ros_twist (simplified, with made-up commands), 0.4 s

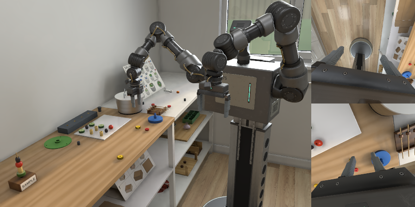R 227 -613 123, 0 0 -100, -100 -8 0, 46. L 454 55 300, 0 0 -100, 0 -100 0, 110. Base. Camera 1425 588 743, -71 -62 -34, -64 76 -4

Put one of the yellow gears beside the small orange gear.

right_twist: {linear: {x: 0.128, y: 0.132, z: -0.101}, angular: {x: 0.00, y: 0.00, z: 0.58}}
right_gripper: {position: 0.046}
left_twist: {linear: {x: 0.000, y: 0.000, z: 0.000}, angular: {x: 0.00, y: 0.00, z: 0.00}}
left_gripper: {position: 0.110}
cmd_vel: {linear: {x: 0.000, y: 0.000}, angular: {z: 0.000}}
